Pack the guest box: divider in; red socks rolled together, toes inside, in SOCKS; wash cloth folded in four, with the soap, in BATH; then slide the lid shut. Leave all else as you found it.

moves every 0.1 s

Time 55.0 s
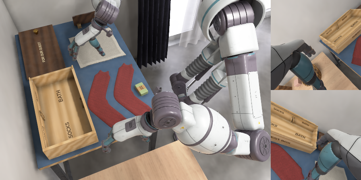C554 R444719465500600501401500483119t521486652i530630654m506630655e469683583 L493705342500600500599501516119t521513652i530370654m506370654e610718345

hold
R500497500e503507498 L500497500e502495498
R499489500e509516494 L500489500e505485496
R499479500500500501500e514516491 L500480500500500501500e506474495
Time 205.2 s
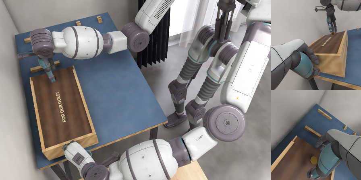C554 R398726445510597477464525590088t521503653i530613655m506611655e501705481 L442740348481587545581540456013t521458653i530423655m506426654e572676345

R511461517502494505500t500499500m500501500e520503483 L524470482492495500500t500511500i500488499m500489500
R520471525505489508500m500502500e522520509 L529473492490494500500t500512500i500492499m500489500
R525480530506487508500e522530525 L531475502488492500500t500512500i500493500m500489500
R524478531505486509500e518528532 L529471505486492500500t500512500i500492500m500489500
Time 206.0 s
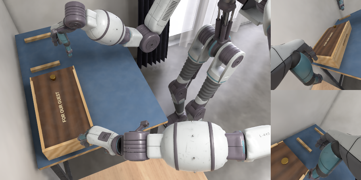C554 R417704467491599490431501573090t521503653i530613655m506613655e515721497 L466718345475597506590525463054t521479653i530404655m506404654e610649323

R525479529505486508500e514517540 L530473506487492499500
R523482527505487507500e512514537 L527477506488492499500
R514489517503492504500 L516485503492495499500
R505497506501497501500
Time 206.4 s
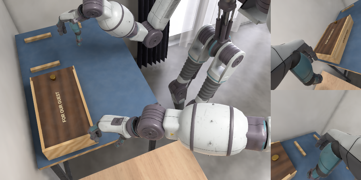C554 R424698476484598493422491562090t521503653i530613655m506613655e520726511 L475710347476596490593520468055t521479653i530404655m506404654e620639320

hold
hold
hold
hold
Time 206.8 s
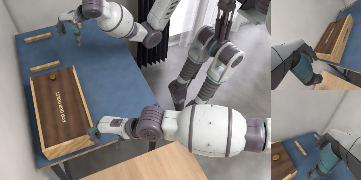C554 R424698475484599494421491561090t521503653i530613655m506613655e520726511 L475710346476597490593519468055t521479653i530404655m506404654e620639320

L501498501
R500500501 L501499501
L500500500
R500501500
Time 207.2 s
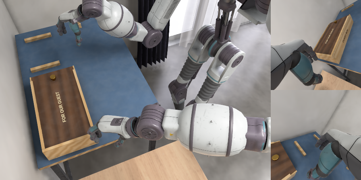C554 R424698476484599493422491561090t521503653i530613655m506613655e520726511 L475710347476597490593519468055t521479653i530404655m506404654e620639320

hold
hold
hold
hold
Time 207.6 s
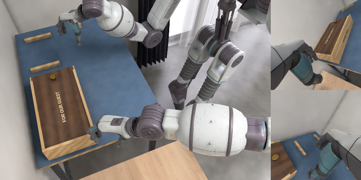C554 R424698476484599493422491561090t521503653i530613655m506613655e520726511 L475710347476597490593520468055t521479653i530404655m506404654e620639320

hold
hold
hold
hold
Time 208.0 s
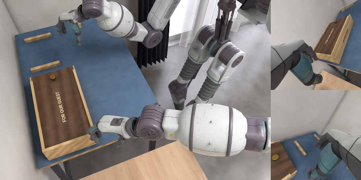C554 R424698476484599493422491561090t521503653i530613655m506613655e520726511 L475710347476597490593520468055t521479653i530404655m506404654e620639320

hold
hold
hold
hold
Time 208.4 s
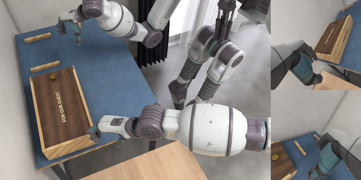C554 R424698476484599493422491561090t521503653i530613655m506613655e520726511 L475710347476597490593520468055t521479653i530404655m506404654e620639320

done
